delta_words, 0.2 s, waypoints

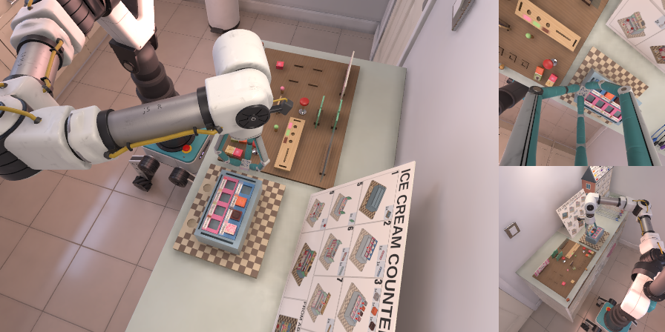R -30 624 351, -2 100 -1, -28 -1 -96, 17, tips 0 -12 197, 15 6 199, -16 6 199. Base. Camera 1615, -3 88 48, 100 4 0

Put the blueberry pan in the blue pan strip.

R down 18 near 40 cw 1 close 15t500500500i492498498m508498498 B500500500
